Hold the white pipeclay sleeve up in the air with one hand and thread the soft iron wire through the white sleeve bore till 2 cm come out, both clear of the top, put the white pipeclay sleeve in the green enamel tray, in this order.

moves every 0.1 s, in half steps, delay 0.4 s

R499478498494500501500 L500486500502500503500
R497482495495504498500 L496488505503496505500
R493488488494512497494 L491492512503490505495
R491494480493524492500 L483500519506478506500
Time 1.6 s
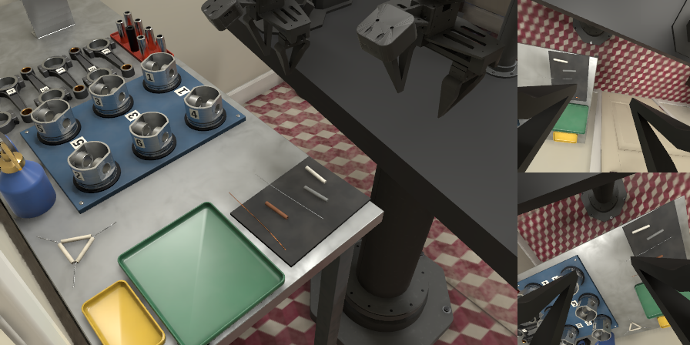C546 R506616424500600502551502414066 L551599373502600499550498414066

R486504471492536491496 L475508525507468505497
R484506468491544489500 L472512532507460505500
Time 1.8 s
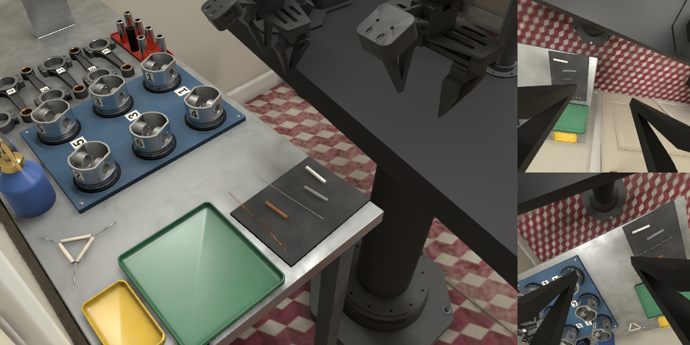C546 R506616424500600502551502414066 L551599373502600499550498414066

R485508465490546487496 L470516533507456505497
R485508462492546486500 L469516534507456505500
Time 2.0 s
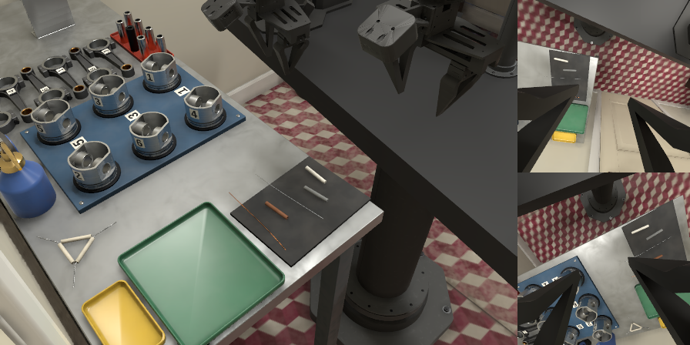C546 R507617424501600502549501413060 L551599373502600500553499415061

R487508461492546486495 L468516532507456505497
R485508462492546486500 L468516532509456504500
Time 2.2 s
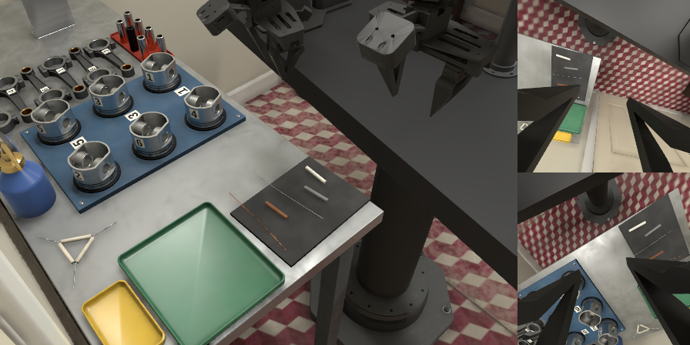C546 R506618422504600501540500408056 L549601375502600501561500421058

R485506462492546486496 L468516532509456504497
R487504461490546487500 L467516535509456504500
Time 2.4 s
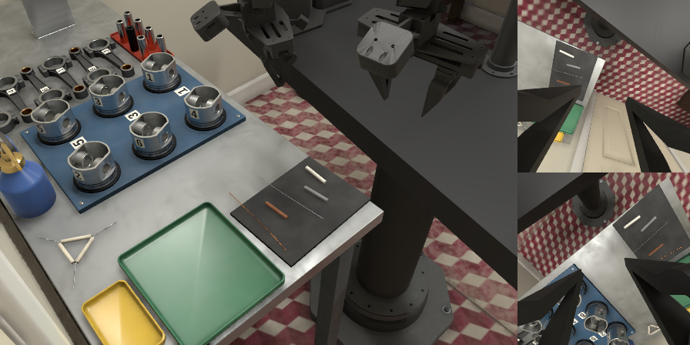C546 R505620420507600500528498404052 L547603377502600503571501430055

R484504461490546487496 L467514535507456505496
R486504460490546487500 L465514536507456505500
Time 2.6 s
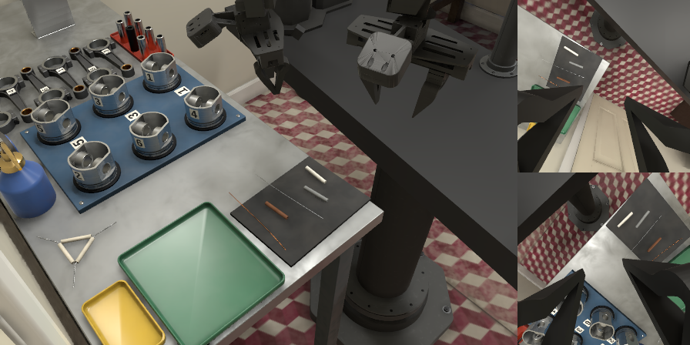C546 R504623417511599498515497401047 L545606379501600504580501440052

R486504460492546486496 L465514536507456505497
R486504460492548486500 L465514536507456505500
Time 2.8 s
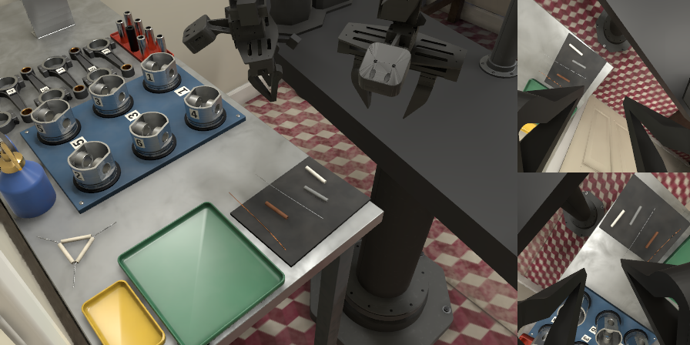C546 R503625414514599496502496400043 L543608381501600506587502451049

R484504461492548486496 L464514534507456505497
R484516461493546488500 L467514535509456504500
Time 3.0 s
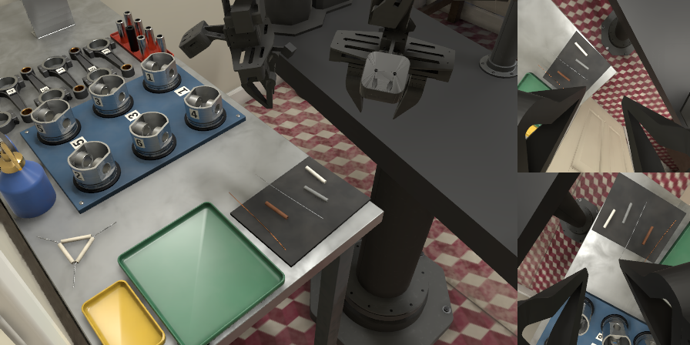C546 R502627412517598493489495401039 L541611383500600507593502463045

R484532463493546488495 L467514535509456504497
R485552465495546487500 L467514535507456505500
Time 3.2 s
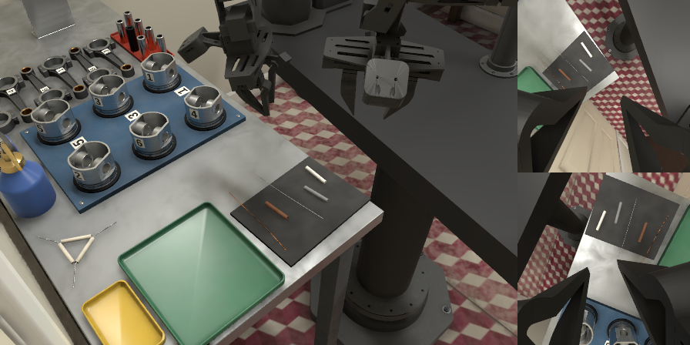C546 R502629409520598491476496403035 L538613385499600508597503475042

R485570465495548487500 L467512535507456505497
R485576469495544487500 L468520537507456505500
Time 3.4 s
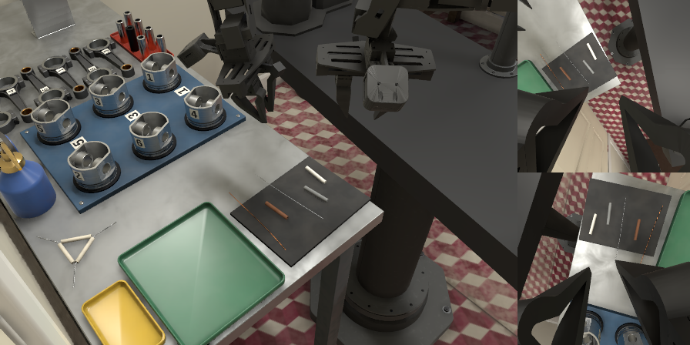C546 R501631407522597488463496407031 L536616387498600509599503488039

R487564473496536489500 L470530536506456503500
R489540481496526493500 L470550533506454503500
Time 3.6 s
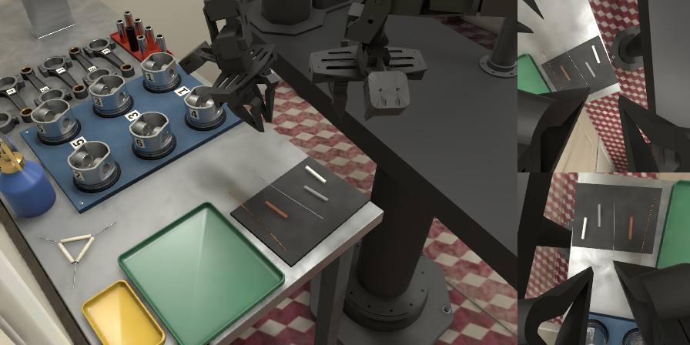C546 R500635404523596484452497412026 L534618389498599511600502501036

R493516488495514496497 L472572532506456503496
L472592532506456503500
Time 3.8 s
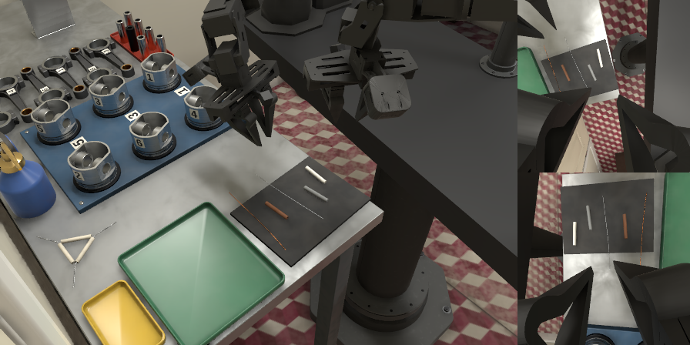C546 R499641401524595481441499419026 L532621391496599512599502514033

L472606532505456502500
L475600528505460502500
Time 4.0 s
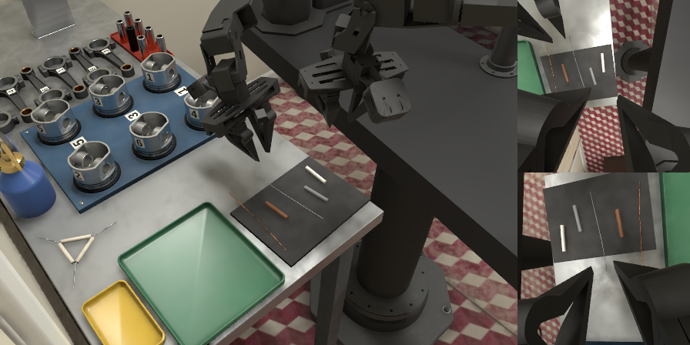C546 R498648400525594478434500425026 L530625393495599512596502527033

L477586525504466502500
L485558518504478502500
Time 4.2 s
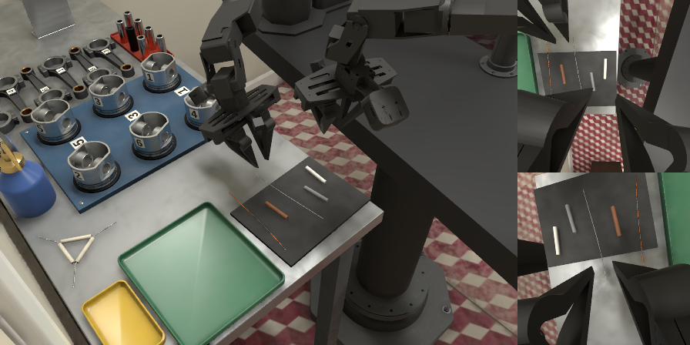C546 R498650399525594477431500427023 L527631395493599513592502539029

L491530512502488503500
hold
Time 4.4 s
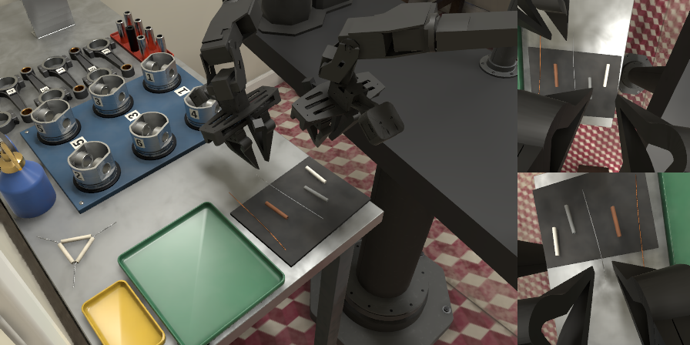C546 R498650399525594477431501428023 L525640397491599513586501551029

hold
R496486498498502501500
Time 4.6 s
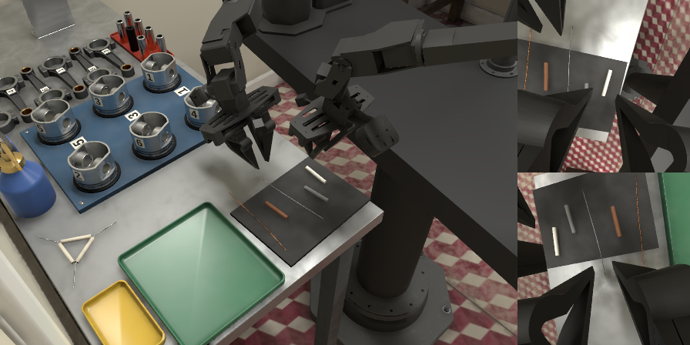C546 R498650399525594477431501428023 L523647399490599513581500559029

R500500500499502503500
R505516502500502504494
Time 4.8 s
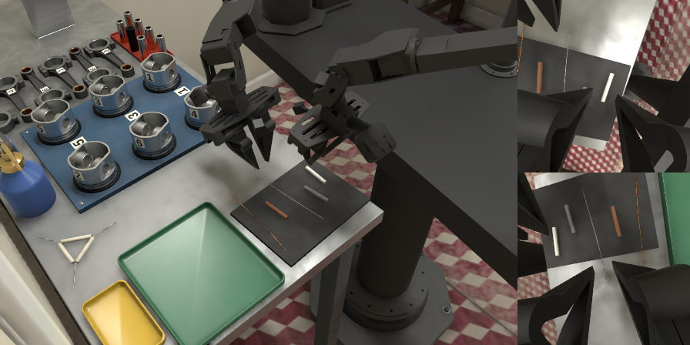C546 R498650399525594477431501428023 L523650399490599513579500561029

R508536507502502508500
R513546506503504510500
R514546504502502508500
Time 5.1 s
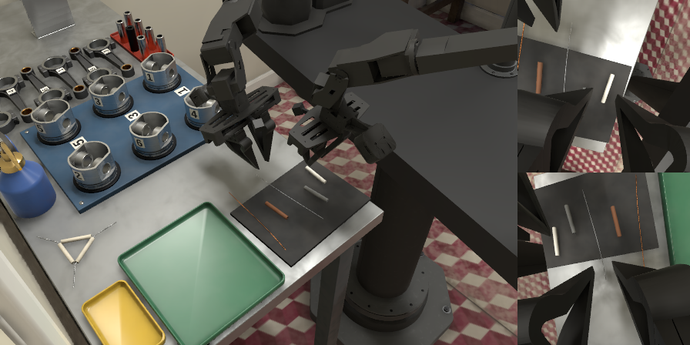C546 R498650399525594477431501428023 L523651399489599513579500562029

R511536499
R505522497499500503500
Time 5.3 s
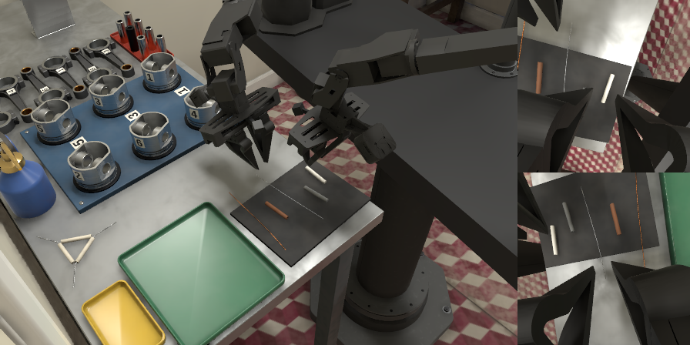C546 R498652399524594477430501428017 L523651399489599513579500562029

R502512496498500501497
hold
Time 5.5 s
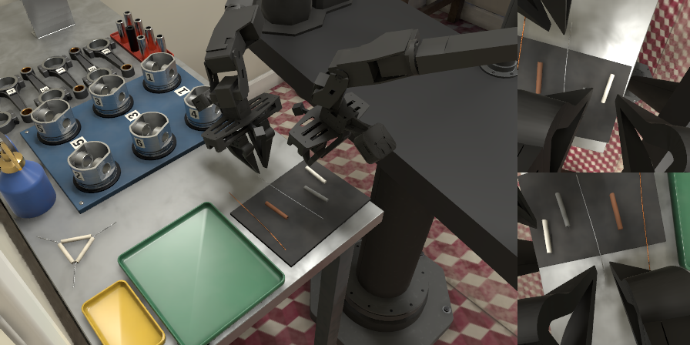C546 R498656400522595479430500429017 L523651399489599513579500562029

hold
R503492494497500499486
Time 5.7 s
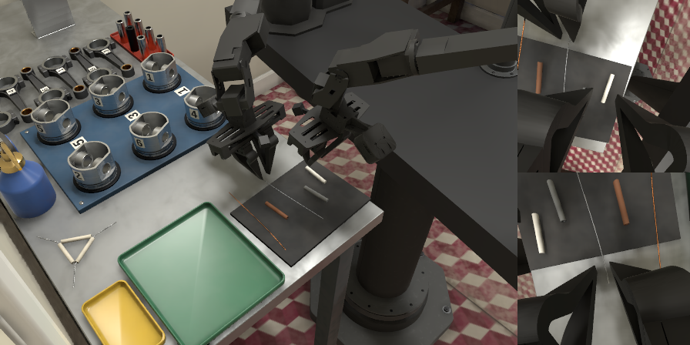C546 R499661401520596480430500429017 L523651399489599513579500562029

hold
hold
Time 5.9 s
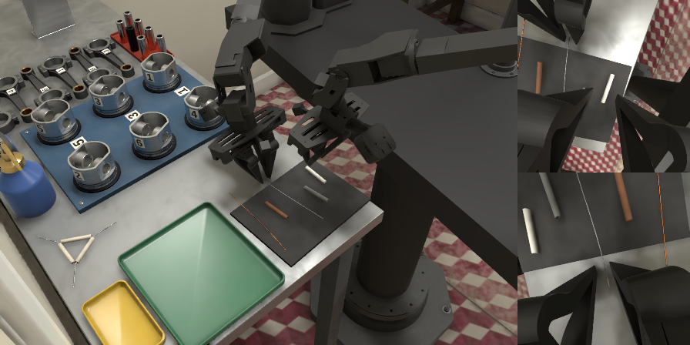C546 R499663401520596480429500429015 L523651399489599513579500562029

hold
R495456503496500500500 L501502511501504502496
